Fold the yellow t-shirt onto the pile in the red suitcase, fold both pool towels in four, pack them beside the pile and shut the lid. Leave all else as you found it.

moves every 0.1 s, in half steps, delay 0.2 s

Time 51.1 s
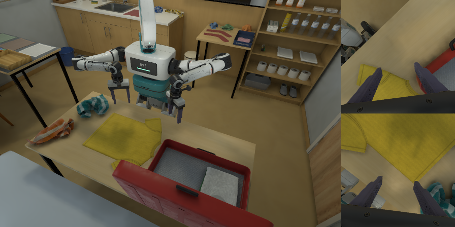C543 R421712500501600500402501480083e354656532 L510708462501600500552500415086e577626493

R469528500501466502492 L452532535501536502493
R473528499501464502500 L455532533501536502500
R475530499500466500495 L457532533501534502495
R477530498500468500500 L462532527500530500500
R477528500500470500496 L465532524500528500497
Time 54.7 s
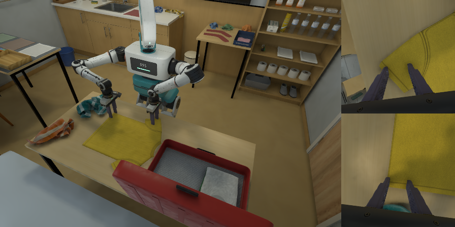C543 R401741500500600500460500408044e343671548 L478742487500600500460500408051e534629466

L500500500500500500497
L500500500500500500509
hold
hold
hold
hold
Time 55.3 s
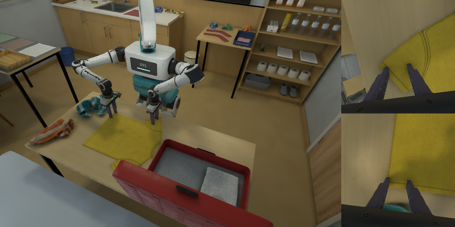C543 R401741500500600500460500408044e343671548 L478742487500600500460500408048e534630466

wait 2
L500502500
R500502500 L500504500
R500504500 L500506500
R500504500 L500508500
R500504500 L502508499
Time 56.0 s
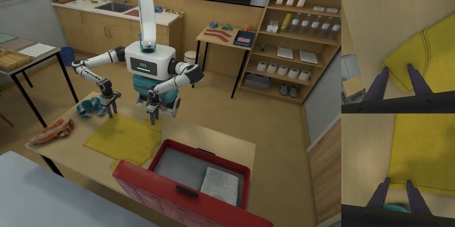C543 R401741500500600500460500408044e343671548 L478743487500600500460500408050e534630466

hold
R500502500
R502502499
R502504499
hold
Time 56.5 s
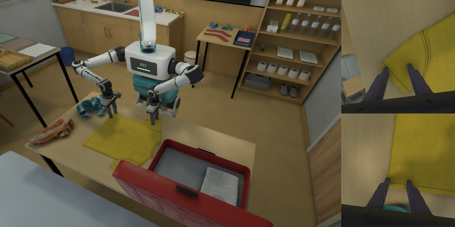C543 R401742500500600500460500408044e343672548 L478743487500600500460500408050e535631465

R499502498 L500506500
R500502500
R500504500
hold
R500504500
hold
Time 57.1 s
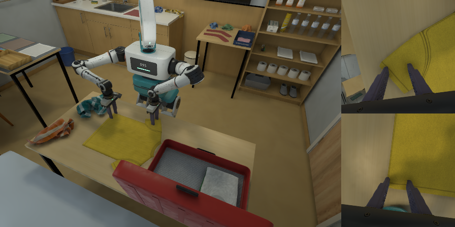C543 R401743500500600500460500408044e343672548 L478743487500600500460500408050e534631465

R500504500500500500500 L502508499
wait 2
Le505516495
hold
R500506500 L500506500
R498506499500500500494 L499506498500500500494
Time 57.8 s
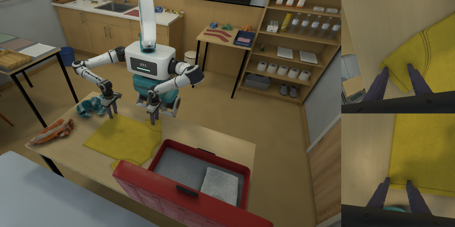C543 R401743500500600500460500408044e343672548 L478743487500600500460500408050e535632465

R497504497 L499508496
R496504495502500499490 L498508492500500500490
R496506493 L497506490500500500490
R496506493500500500490 L497506490500500500490
R498506494500500500494 L497506490
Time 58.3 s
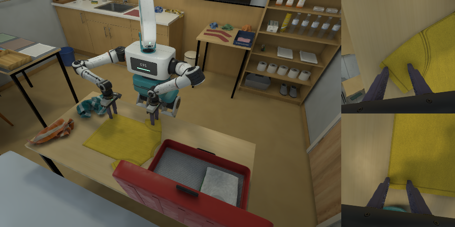C543 R401743499500600500460500408044e344672548 L478743486500600500460500408050e536632465

R496506493500500500490 L497506490
R496504493 L498508492500500500490
R496506495500500500493 L497506490498500501490
R496506493 L497506490500500500490
R496506493502500499494 L497506490
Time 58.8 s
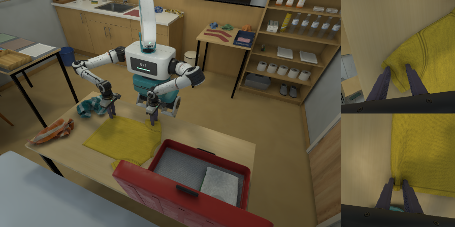C543 R400743498500600500460500408024e344672547 L477743484500600500460500408040e536633465

R496506493 L498506492500500500490
R496506495500500500496 L495506491498500501490
R496506493 L495506491498502501490
L498506492
L498506494500500500490
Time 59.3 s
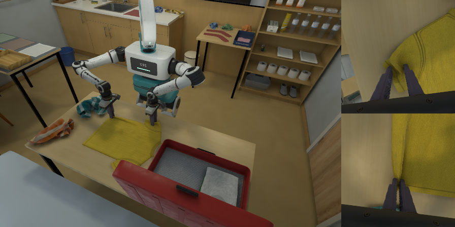C543 R400743496500600500460500408007e344672547 L476743482500600500460500408030e536633465

L499506496500500500490
L499506498500500500490
hold
L501506498499500498494
R498504499 L501506498499500498494
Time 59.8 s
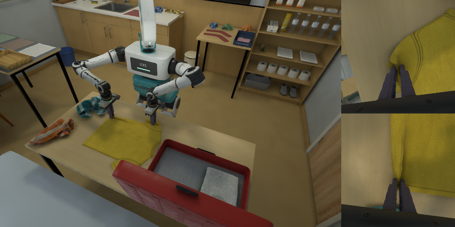C543 R399743496500600500460500408007e344672547 L476743482500600500460500408011e536633465

hold
R499506498
hold
L501506498500500500490
hold
hold
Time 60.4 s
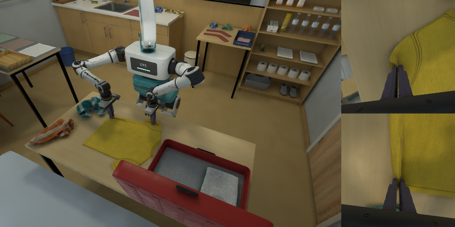C543 R399743496500600500460500408007e344672547 L476743482500600500460500408004e535633465

hold
hold
L502508499
hold
L502506499
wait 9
L502508499
hold
hold
L502506499
hold
hold
hold
hold
hold
hold
L502508499
hold
hold
L502506499
hold
hold
hold
hold
hold
hold
L502508499
hold
hold
L502506499
hold
hold
hold
hold
hold
R498504499 L501504498
R498502499 L501500498
L499496498
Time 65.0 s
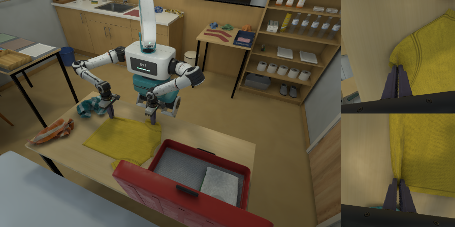C543 R399743496500600500460500408007e344672547 L476743482500600500460500408004e535633465

R500500500 L499492498
R500498500 L499488496
R499496498 L498484492
R499492498502500499500 L495478491
R498492499504500499500 L495474489
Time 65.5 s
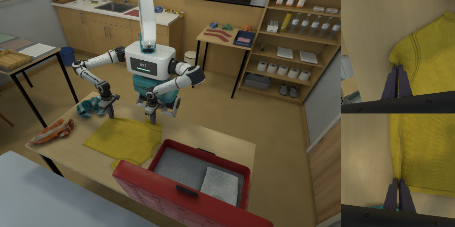C543 R399743496500600500460500408006e344672547 L476741481500600500460500408004e536632465

R497490497506500498500 L493470483
R498490494507500496500 L490464478
R497490490507500496500 L489462474
R495490489508500498500 L487462470
R495490489508500498500 L487468468
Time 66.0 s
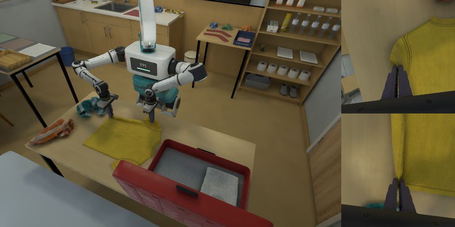C543 R399740494502600505460505408006e345671545 L474732476500600500460500408004e538628467

R495492491509500495500 L487476468
R496494493511500495500 L487480470
R495494491509500495500 L486484471498500501500
R497494490508500498500 L488488472
R498496492508500498500 L490490478
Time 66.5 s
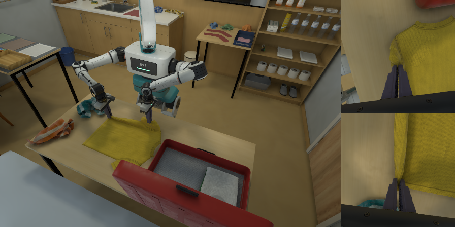C543 R397738492506599514461515409006e347670542 L470725468500600500460500408004e539626468

R496498495506500498500 L492492479
R497500497504500499500 L493494483
R499500496 L495498491
hold
hold
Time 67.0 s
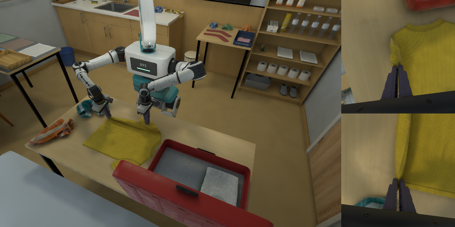C543 R397737490508598519461521410006e348670539 L468722462500600500460500408004e537626468

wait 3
R502500501 L505500503e508504500 B501500499
R505500505 L505500505e508506500 B503500497
R506500507 L506500507 B504500496
R506500507501498498500 L509500510500498500500 B505500495
R510500507 L512500511 B507500493
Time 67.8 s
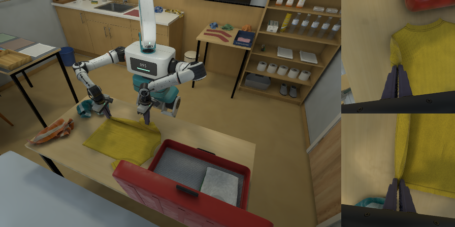C543 R397737490508598519460520410006e348670539 L468722462500600500460500409004e537627467

R512500507500498500500 L514500513500498500500 B508500492
R513502509 L516500514 B508500491
R515500510500496500500 L519500517502496499500 B509500490
R517500510 L519500517 B510500490
R519500507500496500500 L521502517500496500500 B510500490
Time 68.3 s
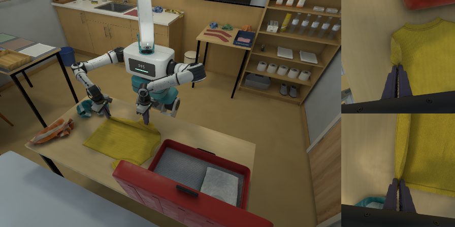C543 R396737491509598519460521411006e346671539 L467722462500600500459500409004e537626463

R521500507500496500500 L524500518499496498500 B510500489
R521500509500496500500 L524500520499496498500 B510500489
R519500507500496500500 L524500518500496500500 B510500489
R519500507502496499500 L523500516500496500500 B510500490
R518500505502496499500 L523500516500496500500 B509500491
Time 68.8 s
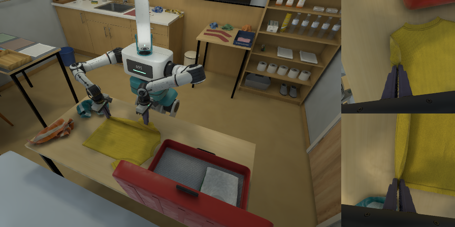C543 R396737491509598519459521411006e344671538 L466722463500600500459500409004e535626457

R518500503500496500500 L523500514500496500500 B508500491
R518500503500496500500 L520500513500496500500 B507500492
R516500504500496500500 L518500512 B506500493
R511500503500496500500 L515500508502498499500 B505499495
R509500502 L512500507500496500500 B504499496
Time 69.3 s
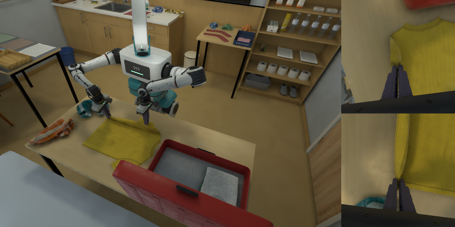C543 R396737491509598519460521411006e342672535 L467722462500600500459500409004e535626453

R508500498500498500500 L510500506 B503500497
R507500496 L509500502500498500500
R505500496500498500500e504492493 L508500498
L504500501e506506498
R499500498 Le501506498
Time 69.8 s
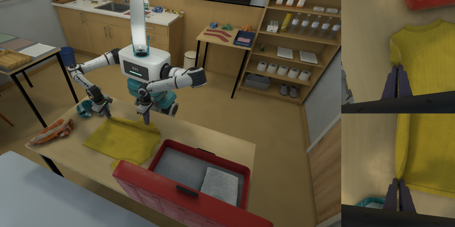C543 R397737490509598519461521411006e342672534 L468723462500600500460500408004e536626451

L500500500
R500500500
hold
hold
hold
hold
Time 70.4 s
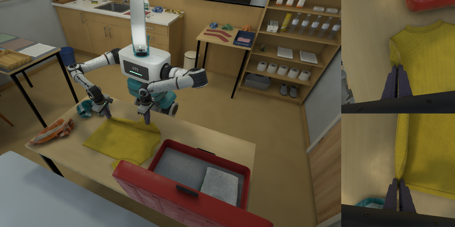C543 R397737490509598519461521410006e342671533 L468722462500600500460500408004e537627451

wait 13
R499500498502500499500 L496500495502500499500
R499500496504500499500 L495498489
R497500497505500496500 L491498484504500499500
R497498497507500496500 L491500482506500498500
R496498495508500498500 L488500480505500496500
R496500495510500497500 L487500475505500496500
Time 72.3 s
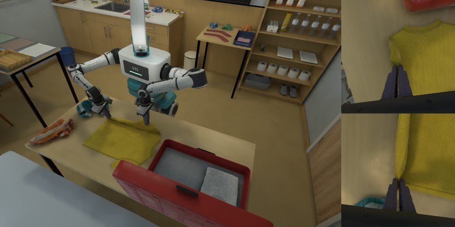C543 R397737489510597522461524411006e342671533 L467722460500600502460502408004e536627451

R496500493511500495500 L486500471508500498500
R495500491511500495500 L484502467508500498500
R495502491513500496500 L486510465507500496500
R495504489513500496500 L483518463507500496500
R497504488513500494500 L483526461509500495500
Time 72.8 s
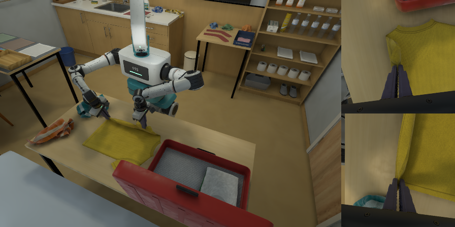C543 R396736487514594531463534414006e345672529 L464722453503600509460510409004e531629448

R495506491513500494500 L485532463510500497500
R496506493513500494500e519500478 L487532468508500498500
R498506492513500494495e519494478 L489530474507500496500
R498504492511500495500e517494481 L490530478507500496500
R498506494509500495500e516498483 L493530481506500498500
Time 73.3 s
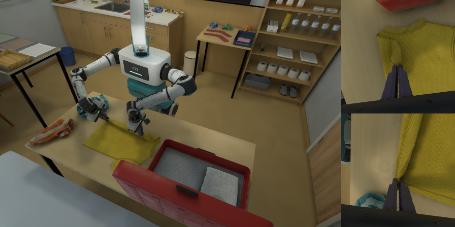C543 R394738485518589542464546418006e350673524 L460729444507598517461518410004e523634444

R496504495508500498500 L494526485506500498500
R497504497506500498500 L495522489e474506495
R498504499506500498500 L498518492504500499500e477498498
R499504498506500498500e510496491 L500514492e484496501
Re506492492
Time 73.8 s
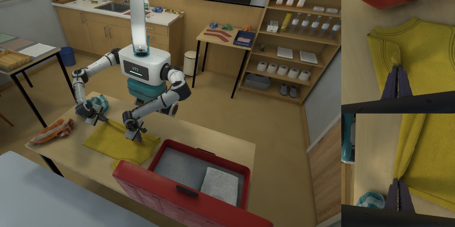C543 R394739483522583551467555424004e354673519 L457737439510597524461526412004e515639441

R499500498 L499502498
hold
hold
hold
hold
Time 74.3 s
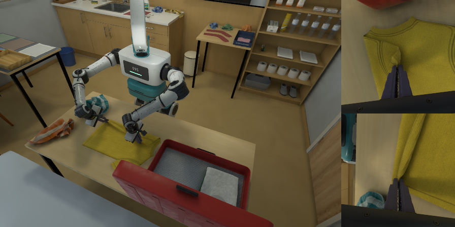C543 R394739483522582553467557425004e356672518 L457739438510596525461527412004e514639441

R500500500499500498509 L500500500502500499509
R500500500498500499510 L500500500499500498510
R500500500498500501504 L500500500499500498504
R498500499498500501503 L500500500498500501507
R499500498498500501500 L499502498
R499500498498500501500 L499502496498500501509
R499500498496500501505
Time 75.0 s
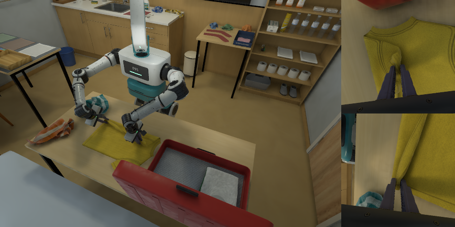C543 R393739483523583551467556424014e355672518 L457739438511596524461526412007e513639441

R499500498494500502508 L499500496498500501504
R499500496493500504500 L496502493496500501500
R496502493489500505500 L494504487492500502500
R494502487483500507500 L491504482490500503500
R491502482479500508503 L488502479489500505505e501504498
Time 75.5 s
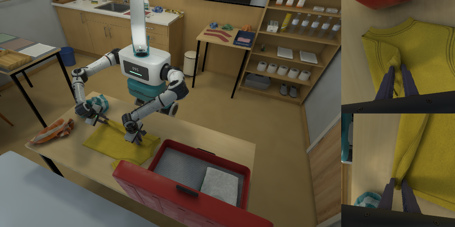C543 R393739482521585548466552422019e354671520 L457740437510597522461524411019e513638441

R492502477479500508500 L488504472489500505500e503506497
R489504476480500510500 L489504468487500506500e502502499
R489504474480500510500 L486502466485500506500
R489502474479502508500 L484500467485500506500
R489500474479502508500 L484500465485500506500
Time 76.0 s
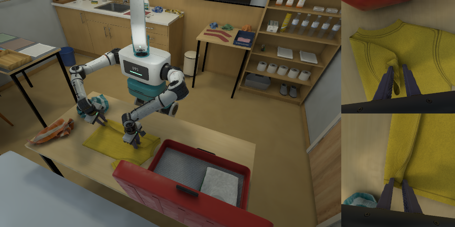C543 R391740477514594532463535414022e350668523 L454741430506599512460513409024e513639441

R489502474481500507503 L484500465483500507500
R489502474483500507500 L487500470483500507500
R489500476483500507507 L492498477487500506505
R490492478487500506500 L494490485491500505500
R493484481491500505506 L497480488494500502509e511496501
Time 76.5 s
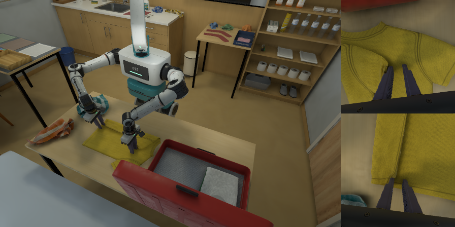C543 R388741470508599515461517410022e347667526 L450741421500600499460499408024e513637442

R491476484493500504500 L498472492496500501500e511492503
R492470486495500504503 L498468494496500501511
R492468488494500502500 L498464494
R495468489494500502500 L499464496
R495470491 L501466498498500501500
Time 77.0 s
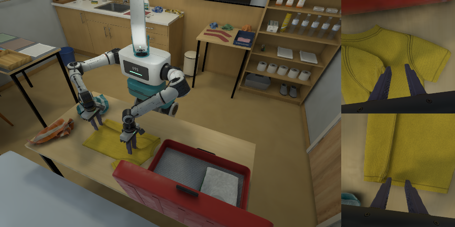C543 R385736465502600505460505409036e346664526 L448735418497600491460491409036e515634443

R496474493498500501504 L501470498499500502504
R496476493496500501500e499480502 L501472498
R496478493 L499476498498500501500
R499486496 L500486500
L500496500
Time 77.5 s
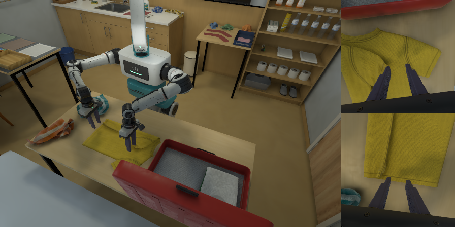C543 R384728462501600501460501408040e346659527 L449726417496599490460490409040e518631444

hold
hold
R495502491 L504494501
R491502482 L509488502502500499503
R489502476499500502500 L511484501504500499500
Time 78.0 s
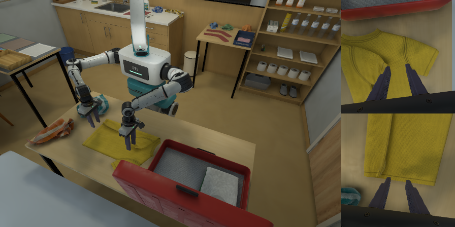C543 R384726462501600500460501408040e346658527 L448724417496599489460489409040e518629445

R489504470499500502503 L513482503
R486506465 L518474503504500499500
R483510461500500500504 L522470504
R482514457 L524466504506500498500
R484516457499500502500 L526462505505500496504
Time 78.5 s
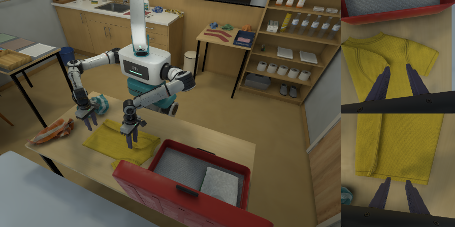C543 R381727454500600500460500408042e350659523 L452719417497600492460491409043e522628446

R485520461 L526462505505500496500
R484524465 L526462505506500498500
R485530469 L524464504506500498500
R489530474 L522468504506500498503
R493528481 L519474503
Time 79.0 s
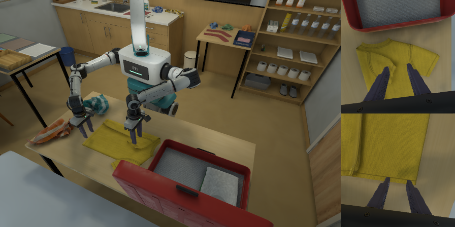C543 R376732444499600500460500408044e357662516 L459709419498600496460496408047e528625449

R494526487 L515478502503500497500
R495522489 L513482503
R495516491 L509486502
R499508496
L502498501
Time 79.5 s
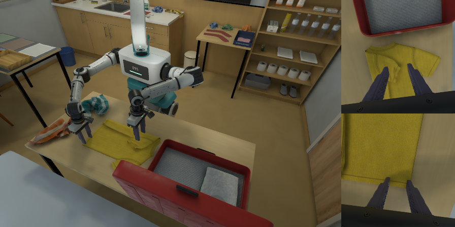C543 R374739439499600500460500408044e362666512 L464702419500600500460500408050e532624450

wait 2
R500500500
L499500498
L505498495501498502500
L511494488499496502500
L520490484497492503500
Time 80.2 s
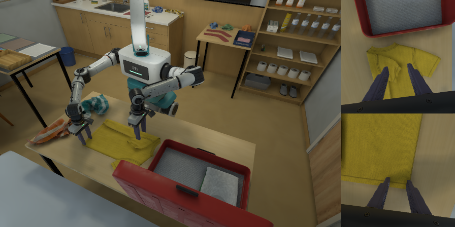C543 R374741438499600500460500408044e362667512 L465701420500600500460500408050e532624451

L527486478497490505500
L532484474495488505500e530496518
Re498494501 L539482470496486507500e533494522
L545480469496486509500e540498524
L551480467494484510500e546502524
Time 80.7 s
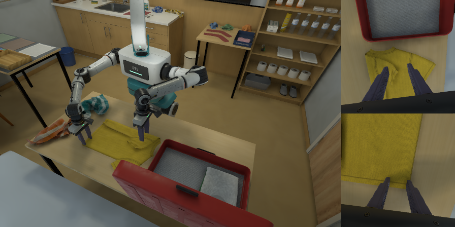C543 R374741438499600500460500408044e362667512 L471698414496600497467496406050e538624453

L555480466495482512500e551506527
L557482467496480514500e554510528
L560486470496478516500e555514532
L563488472497478518500e557522534
L559492473496480522500e557530534
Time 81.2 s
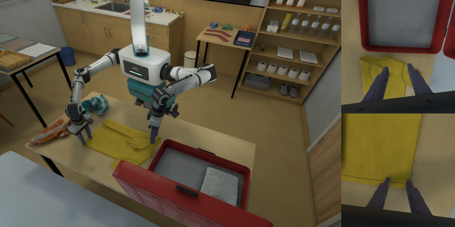C543 R374741438499600500460500408044e362666512 L485692405486599492484489402050e551625460

L556500476498482523500e555538532
L548508480498482523500e552548529
L541516482501482525500e547554526
L530522487501486527500e539558520
L520526490503488526500e534566517
